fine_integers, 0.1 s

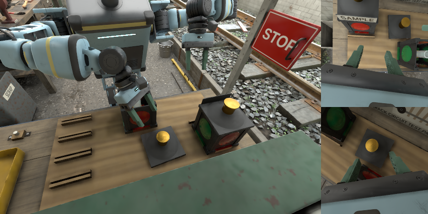R 568 22 184, 39 33 -86, 64 -77 0, 72. L 449 265 261, 49 -11 -87, -22 -98 0, 55. Base. Camera 883 -55 578, -63 25 -73, 34 94 3
56805,2246,18352,-26938,-9652,-7446,7187,44900,26548,26084,29610,-3285,7902,5464,0,0,0

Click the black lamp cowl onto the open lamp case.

58687,3323,16301,-25715,-11649,-7188,7487,44887,26514,26102,29605,-3288,7903,5464,-3,6,3
